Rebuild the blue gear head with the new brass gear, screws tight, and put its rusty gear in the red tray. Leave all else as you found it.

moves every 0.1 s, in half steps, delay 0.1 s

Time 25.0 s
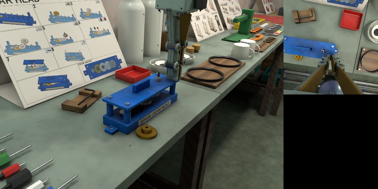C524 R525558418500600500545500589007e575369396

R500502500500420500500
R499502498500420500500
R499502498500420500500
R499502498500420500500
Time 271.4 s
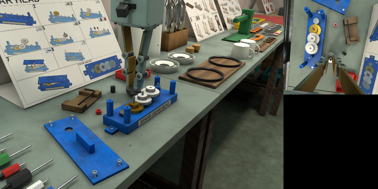C524 R498565426499600500419499559015e566386397

R525448480
R545468467
R558488458
R558494458
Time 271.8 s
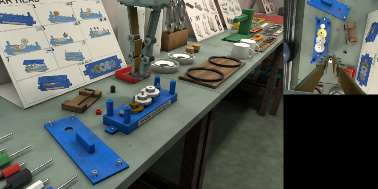C524 R505556421499600500419499559015e571374393

R548500467
R531500478
R515500490
hold
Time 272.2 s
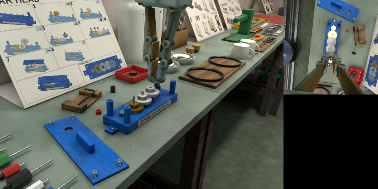C524 R514555415499600500419499559015e572370391

hold
hold
hold
R500504500
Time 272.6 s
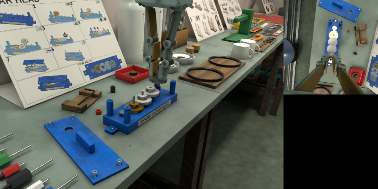C524 R514555415500600500419500559015e572371391

R500510500
R499512498
R499510498
R500510500
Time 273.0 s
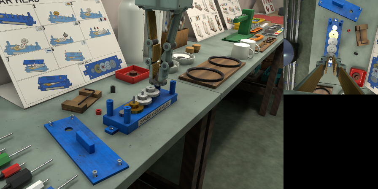C524 R514558414500600500419500559015e571372391

R500512500
R500512500
hold
hold
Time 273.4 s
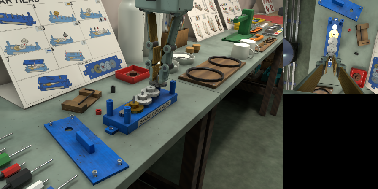C524 R514559415500600500419500559015e570374392

hold
R499500498500500500513
hold
hold
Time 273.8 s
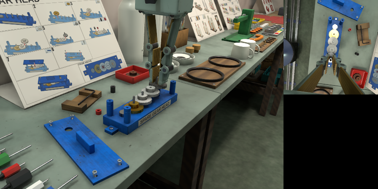C524 R514560414500600500420500559019e570374391

hold
hold
hold
R500472500
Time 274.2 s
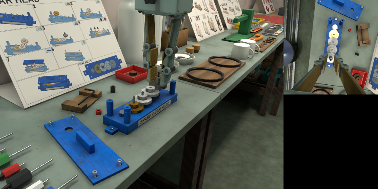C524 R514560414500600500419500559028e570374391

R498446501
R491434504
R478448510
R454474522
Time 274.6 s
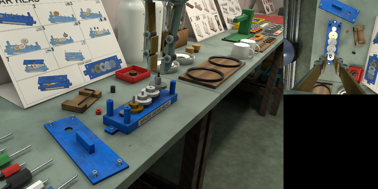C524 R513549415500600500419499559028e574366390

R432494532
R411510544
R400512549
R407514545
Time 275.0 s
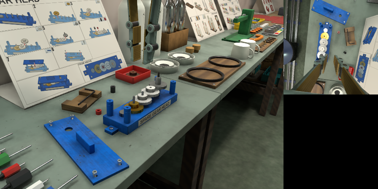C524 R497547423502600500419502559028e569378393

R421522537
R448538526
R470556516
R487564506
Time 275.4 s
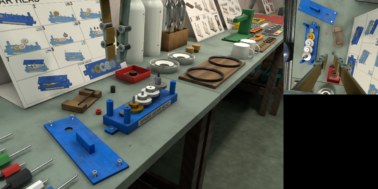C524 R483553430503600499419503559028e563393396

R497558502
R503550501
R500538500
R500522500
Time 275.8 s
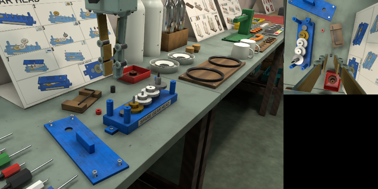C524 R482564430501600500419501559028e560400397

hold
hold
hold
R501520502
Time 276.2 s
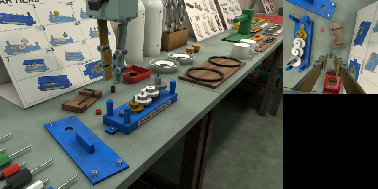C524 R482566430500600500419500559028e560400397

R501536502
R500540500
R500526500
R502514499
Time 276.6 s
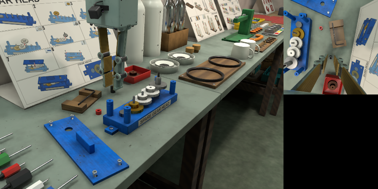C524 R482573430501600500419501559028e559406398

R500506500
hold
R500498500501500502481
hold
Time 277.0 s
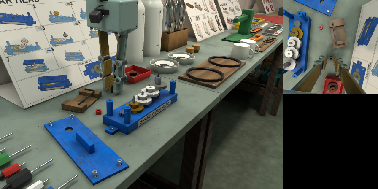C524 R482574431500600500419500559028e559406398

hold
hold
hold
hold
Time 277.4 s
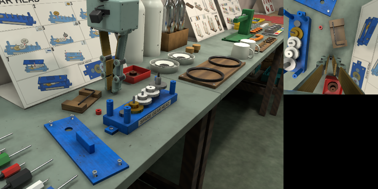C524 R482574430500600500419500559014e559405398

R500500500500500500494
R500500500500500500504
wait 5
R500476500
R500448500
R501428497
R503432491
